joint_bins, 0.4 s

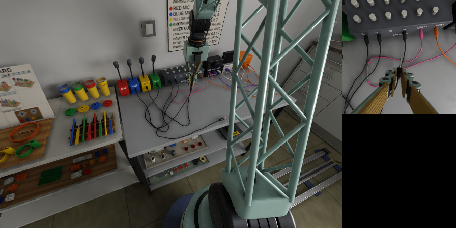R joints 18 28 111 -1 38 -2, 698 -219 101, 5 -2 -100, -27 -96 1, 12. Torso joints 29. Base. Head -22 47. Camera 53 180 607, 63 -25 -74, -37 -93 0

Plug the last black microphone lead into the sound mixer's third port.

123 144 108 132 133 83 0 128 128 128 128 128 128
